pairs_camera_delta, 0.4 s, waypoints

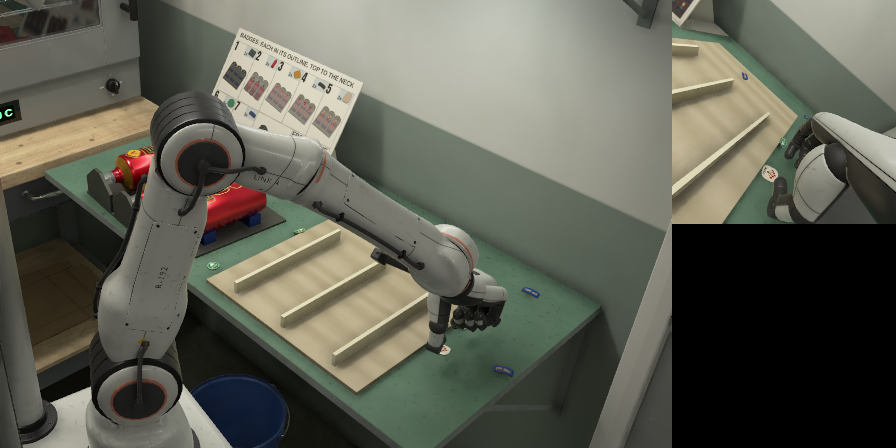R 198 199 1395, -6 83 56, 56 -43 70, 20, tips 24 38 155, 24 96 156, 8 61 105, -14 57 94, -31 55 84. Base. Camera 949, 7 -83 -55

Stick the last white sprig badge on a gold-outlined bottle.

position x=-8 y=+34 z=+25 rotation rx=-0.1 ry=+0.4 rz=+0.3 grip=-1 thumb thumb_x=+0 thumb_y=+0 thumb_z=+0 index index_x=+0 index_y=+0 index_z=+1 middle middle_x=+0 middle_y=+0 middle_z=+0 ring ring_x=+0 ring_y=+0 ring_z=+0 little little_x=+0 little_y=+0 little_z=-1 | base forward=+0 left=+0 turn_left=+0.0
